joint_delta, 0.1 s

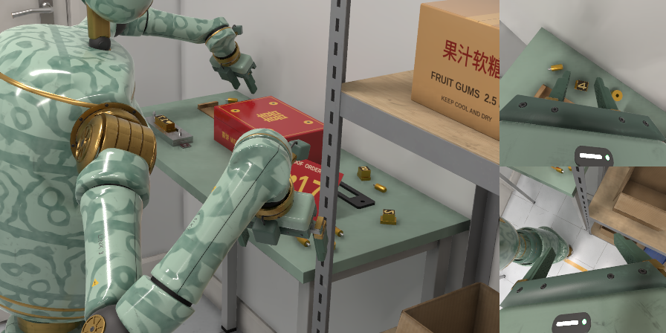R joints -10 57 65 135 -122 136 -75, 324 -387 980, 32 43 -84, 80 -60 0, 110. L joints 120 75 -122 74 -123 56 32, 590 653 869, 47 36 -81, 59 -80 -1, 46. Torso joints 213. Base. Camera -57 -1398 1581, 28 87 -40, 95 -30 2

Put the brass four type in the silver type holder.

L492497498505478496535500 B500500500
